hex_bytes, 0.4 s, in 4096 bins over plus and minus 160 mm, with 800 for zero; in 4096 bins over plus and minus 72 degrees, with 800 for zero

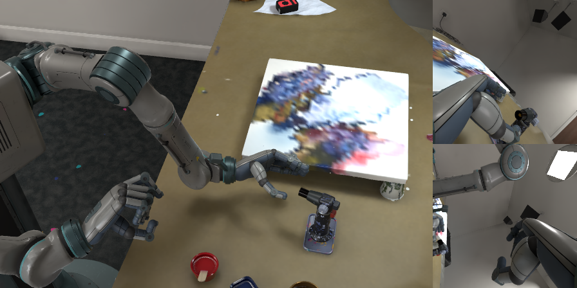R -127 762 573, 93 35 6, 23 -74 63, 19, tips 16 21 105, 17 74 105, 6 36 86, -8 31 78, -18 32 70. L 131 960 797, 78 16 -61, -63 13 -77, 73, tips 15 -4 122, 21 -91 122, 4 -92 123, -13 -92 120, -28 -92 103. Camera 1831, -3 72 69, 100 4 0

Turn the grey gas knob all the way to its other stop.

done
